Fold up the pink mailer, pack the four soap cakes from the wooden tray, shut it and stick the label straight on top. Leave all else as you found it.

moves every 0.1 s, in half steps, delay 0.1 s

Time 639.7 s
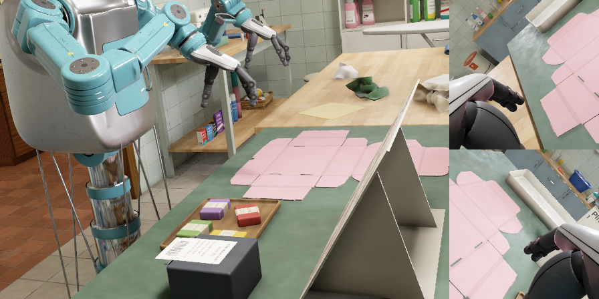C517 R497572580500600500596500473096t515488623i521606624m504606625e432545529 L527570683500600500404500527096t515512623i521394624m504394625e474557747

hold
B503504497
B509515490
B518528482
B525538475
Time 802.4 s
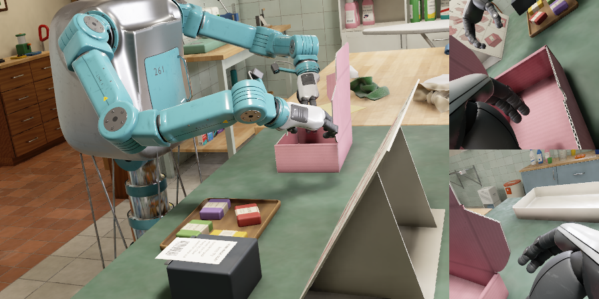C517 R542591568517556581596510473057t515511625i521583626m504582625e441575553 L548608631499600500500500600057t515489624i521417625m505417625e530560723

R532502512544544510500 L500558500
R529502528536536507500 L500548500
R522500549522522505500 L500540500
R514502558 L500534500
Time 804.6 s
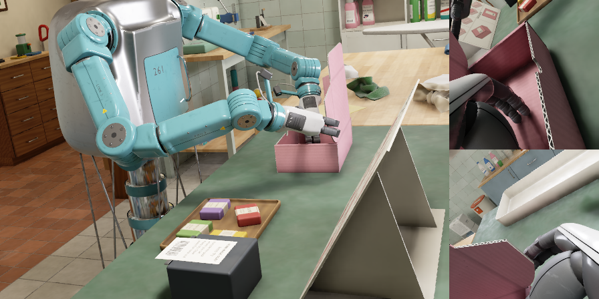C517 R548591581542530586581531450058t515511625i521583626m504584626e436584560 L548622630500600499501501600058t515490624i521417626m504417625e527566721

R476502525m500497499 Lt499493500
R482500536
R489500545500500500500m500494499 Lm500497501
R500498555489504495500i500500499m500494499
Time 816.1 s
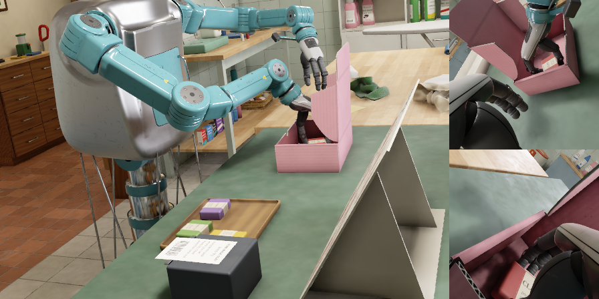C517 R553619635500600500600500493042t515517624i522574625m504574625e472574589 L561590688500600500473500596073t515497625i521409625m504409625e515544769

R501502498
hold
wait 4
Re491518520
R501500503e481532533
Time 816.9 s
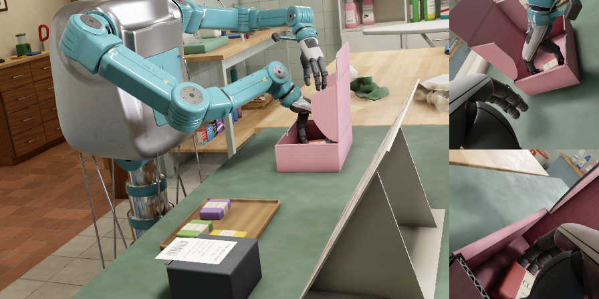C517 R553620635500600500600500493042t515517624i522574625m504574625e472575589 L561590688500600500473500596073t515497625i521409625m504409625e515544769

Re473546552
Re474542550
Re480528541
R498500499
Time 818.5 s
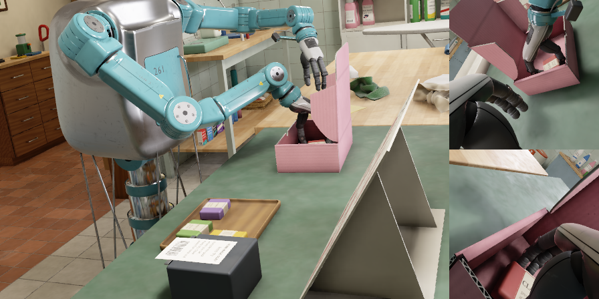C517 R553620635500600500600500492050t516513625i522578625m504579626e466584600 L561590688500600500473500596073t515497625i521409625m504409625e515544769

Rt500498500
hold
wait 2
R500472500e513486486
R501434498e530464465
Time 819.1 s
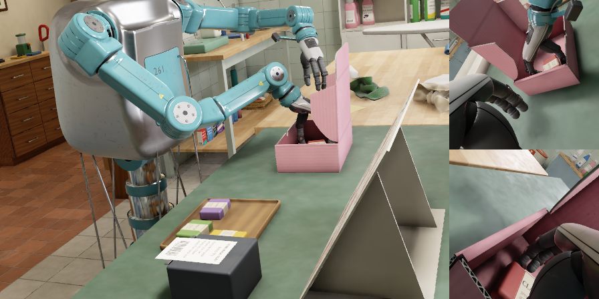C517 R553620635500600500600500492058t515510624i522583625m504584626e466584600 L561590688500600500473500596073t515497625i521409625m504409625e515544769

R499410497e538446451
R493406491e534448456
R471428466501502503500e504476450
R443460430501506503500
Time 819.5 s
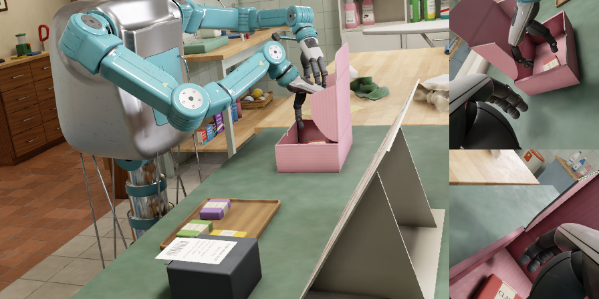C517 R552604634501600500600499492058t515510625i522583625m504584626e473575592 L561590688500600500473500596073t515497625i521409625m504409625e515544769

R424484404501508503500
R420494393500508500500
R421500390500506500500
R424500389499506502500
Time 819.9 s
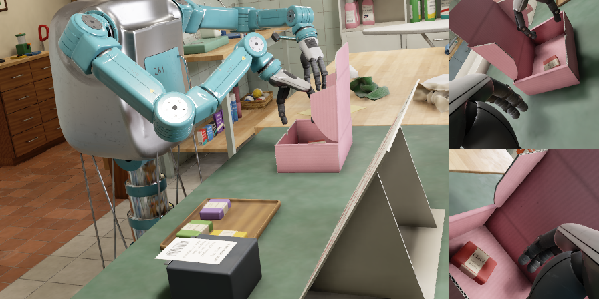C517 R538598617501600500599499487058t515510625i522583625m504584626e463578576 L561590688500600500473500596073t515497625i521409625m504409625e515544769

R426500389499508502500e414498417
R426502389499508502500
R425502387499508502500
R424500389499506502500
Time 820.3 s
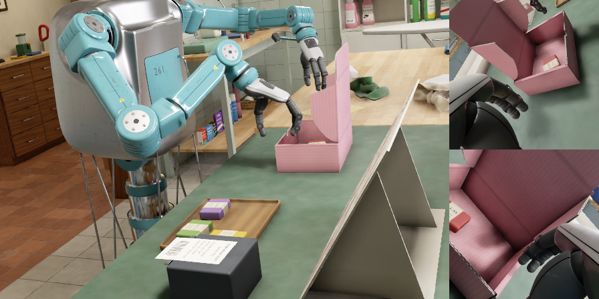C517 R523598594501600500598499482058t515510625i522583625m504584626e444579558 L561590688500600500473500596073t515497625i521409625m504409625e515544769

R423500391501506503500
R422502392502508501500
R422502394500508500500
R418502397499508502500
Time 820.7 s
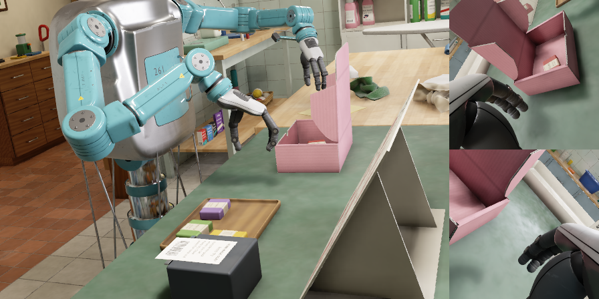C517 R507598570500600501597500477058t515510625i522583625m504584626e420572545 L561590688500600500473500596073t515497625i521409625m504409625e515544769

R423502410499508502500
R431502427500506500500e409388474
R436500435500506500500e430356476
R443500445498506499500e462318482
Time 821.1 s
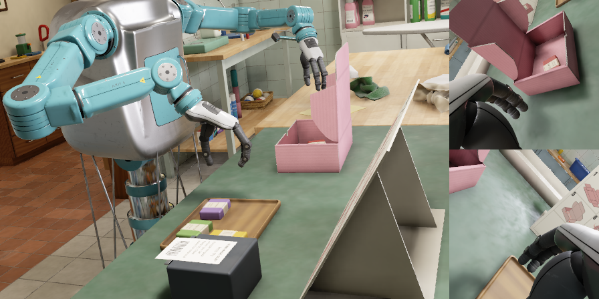C517 R491598551500600500596500472058t515510625i522583625m504584626e397552538 L561590688500600500473500596073t515497625i521409625m504409625e515544769

R451500457e494314493
R451498462500502500500
R454500465502504501500
R469500476
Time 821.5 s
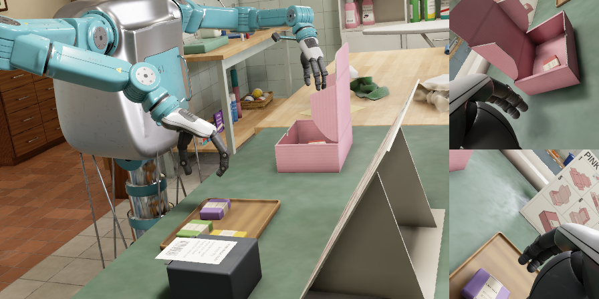C517 R479598542500600500595500470058t515510625i522583625m504584626e392517536 L561590688500600500473500596073t515497625i521409625m504409625e515543769

hold
hold
R500500500
hold
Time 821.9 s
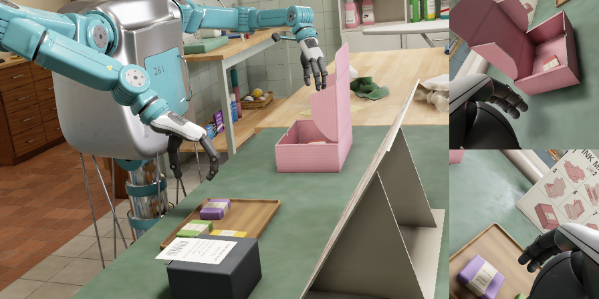C517 R476598539500600500595500468058t515510625i522583625m504584626e392510538 L561590688500600500473500596073t515497625i521409625m504409625e515544769

R510514507
R528538516
R537556520
R534558517
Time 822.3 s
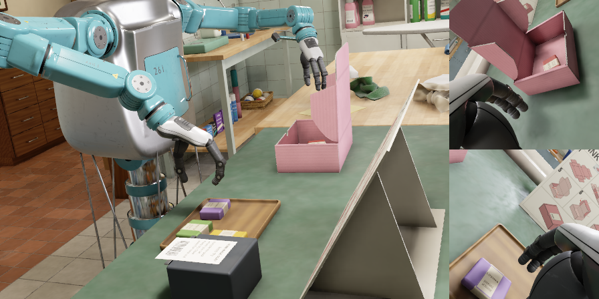C517 R479604541500600501595500468058t515510625i522583625m504584626e392518536 L561590688500600500473500596073t515497625i521409625m504409625e515544769

R524554515
R514548508
R505544504
R502540501
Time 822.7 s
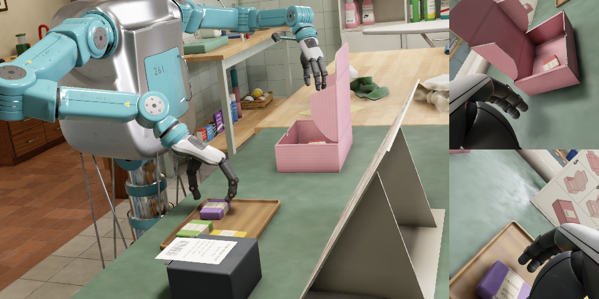C517 R483615543500600501595500468058t515510625i522583625m504584626e391544537 L561590688500600500473500596073t515497625i521409625m504409625e515544769

R500530500
R500514500
R500504500
hold
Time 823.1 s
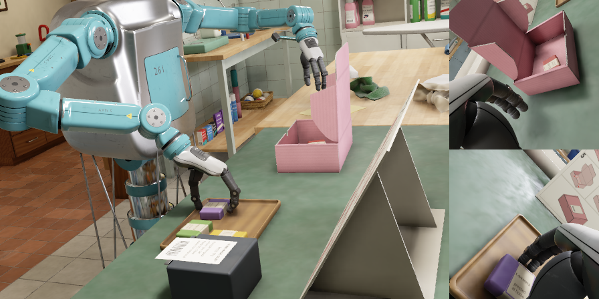C517 R484620543500600500595500468058t515510625i522583625m504584626e391550539 L561590688500600500473500596073t515497625i521409625m504409625e515544769

hold
hold
hold
R500498500
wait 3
Rt500506500i500494500m500494500
Rt500512500i500489500m500488500
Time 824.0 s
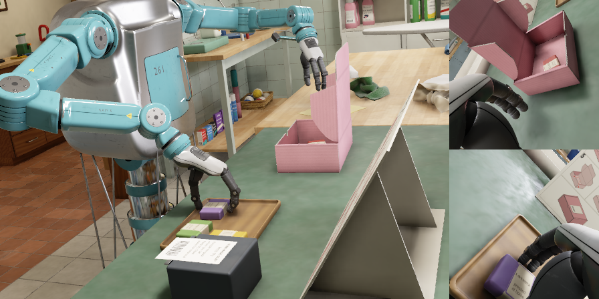C517 R484620543500600500595500468058t515510625i522583625m504584626e391550539 L561590688500600500473500596073t515497625i521409625m504409625e515544769

Rt500512500i500488500m500488500
Rt500511500i500488500m500487500
Rt500504499i499498499m501499499
Rt501516497i499493498m501497498
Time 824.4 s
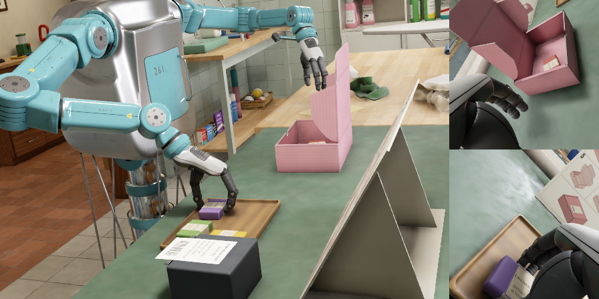C517 R484619543500600500595500468044t515516625i522574626m504575626e391550539 L561590688500600500473500596073t515497625i521409625m504409625e515544769

Rt502527494i499488497m501495497
Rt502527493i499484496m500492497
Rt502527493i499482496m500489497
hold
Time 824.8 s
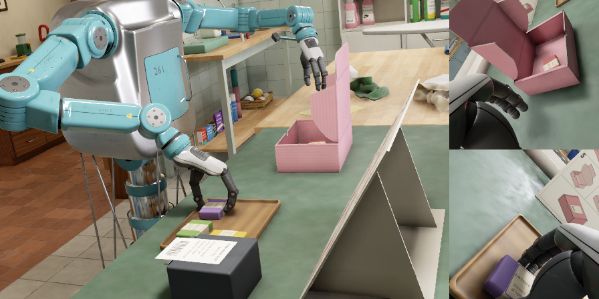C517 R484620543500600500595500468042t516518624i521575625m504576626e391550539 L561590688500600500473500596073t515497625i521409625m504409625e515544769

hold
Rt501527493
R500498500
R500494500
R500478500
